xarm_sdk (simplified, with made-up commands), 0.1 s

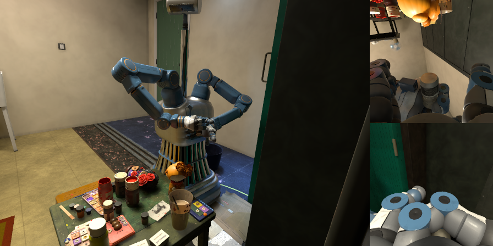R 440 -240 771, 78 63 5, 63 -78 -3, 0, tips 0 -20 119, 15 -12 51, -16 -13 80. L 409 -256 696, 37 -93 -4, 93 37 3, 115, tips 0 72 116, 15 -71 117, -15 -71 117. Camera 1034 -932 1042, -71 64 -29, 66 75 4
right.set_servo_cartesian([439.6, -240.5, 770.9, -33.1, -86.9, -108.0])
right.set_gripper_position(0)
right.move_thumb(0.0, -20.3, 119.0)
right.move_index(15.2, -11.5, 50.8)
right.move_middle(-15.5, -12.6, 80.1)
left.set_servo_cartesian([408.9, -256.2, 696.0, 140.3, 87.0, 72.3])
left.set_gripper_position(850)
left.move_thumb(0.0, 72.0, 115.6)
left.move_index(15.2, -70.7, 117.3)
left.move_middle(-15.2, -70.6, 117.3)

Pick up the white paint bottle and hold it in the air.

right.set_servo_cartesian([435.3, -224.3, 769.4, -35.4, -87.1, -105.5])
right.set_gripper_position(54)
right.move_thumb(0.0, -20.6, 119.1)
right.move_index(14.7, 4.1, 33.5)
right.move_middle(-17.2, 23.3, 28.3)
left.set_servo_cartesian([414.7, -271.7, 696.9, 137.6, 86.8, 69.6])
